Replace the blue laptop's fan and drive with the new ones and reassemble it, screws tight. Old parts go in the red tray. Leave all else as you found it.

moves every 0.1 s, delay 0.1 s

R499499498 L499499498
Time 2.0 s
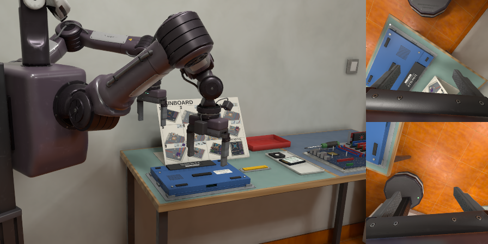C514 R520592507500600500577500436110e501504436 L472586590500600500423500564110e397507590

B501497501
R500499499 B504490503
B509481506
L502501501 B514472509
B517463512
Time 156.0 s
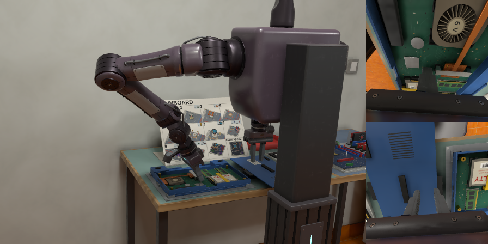C514 R575626602500600500407500462028e631526638 L521639579540590517462500593000e448532527

R453500476
R454500476e446507490
R456499477e446495487
R461500479e454493486
R474503486
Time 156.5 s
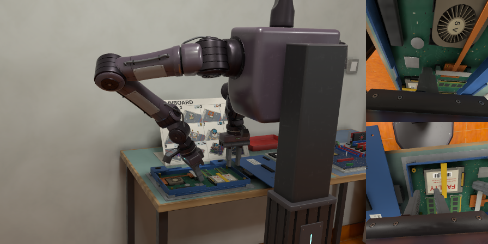C514 R549626588501600500407501463028e599528633 L521639579540590517462500593000e448532527

R488506492
R497505498
R500501500
hold
hold
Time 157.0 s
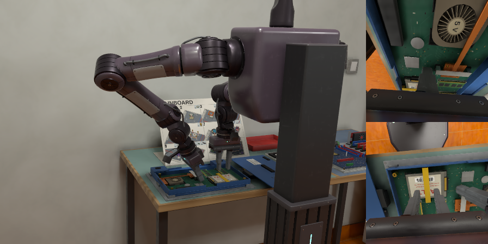C514 R542628583500600500407500463028e590529629 L521639579540590517462500593000e448532527

hold
hold
R502500500
hold
hold
R501500500
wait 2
R501508500
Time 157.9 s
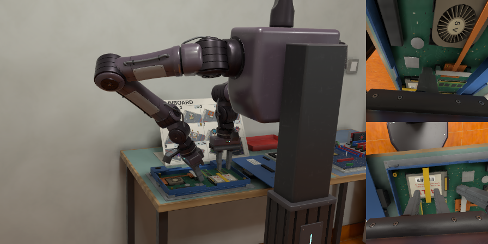C514 R542628583500600500407500462028e591529629 L521639579540590517462500593000e448532527

R501517500
R500519499
R500516500
R501510500
R501505500
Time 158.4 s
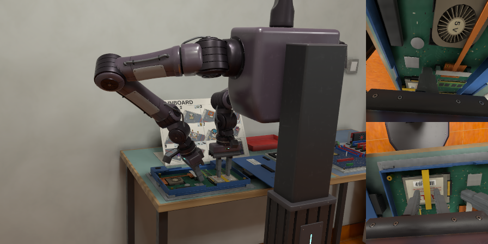C514 R542636584500600500407500463028e590534628 L521639579540590517462500593000e448532527

R501502500
hold
R501500500500500500472
hold
hold
hold
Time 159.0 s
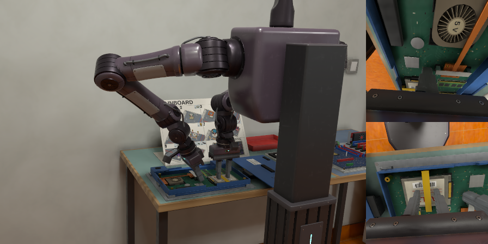C514 R542637584500600500407500462023e590534628 L521639579540590517462500593000e448532527

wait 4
R501498500
R501496500
R501494500
R501491500
R501486499
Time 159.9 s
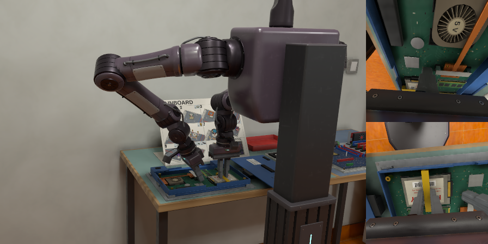C514 R542636584500600500407500463013e590534628 L521639579540590517462500593000e448532527

R502481501
R509477511
R518477523500501500500 L499505498
R526485533 L499497498
R531495539500501500500 L499487499499500502540
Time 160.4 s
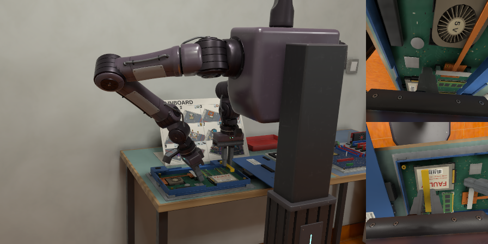C514 R547625591500600500407500463013e597527632 L521639579540590516462500593000e448532527

R532499540500501500500e543487510 L500472503499500502540
R533500539500501500500 L498466506499500503540
R533500540500501500500 L496476508497500509540
R533500541500501500500 L495490510495501514540
R533500542500501500500 L494498513494501517540
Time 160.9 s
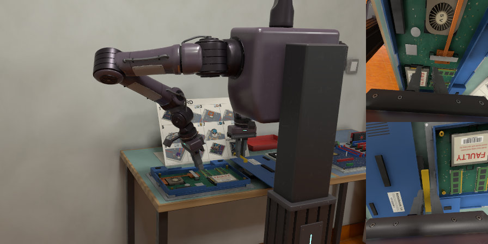C514 R564625614500600500406500465013e621520638 L519627582531594513462500593029e447527528

R533500541500501500500 L492500515493500517540
R532500540e530493495 L492500515494500516529
R532500540501501500500e526491494 L493501512495500515500
R532499540501502500500 L496505507497500510500
R532499540 L498509502499500505500
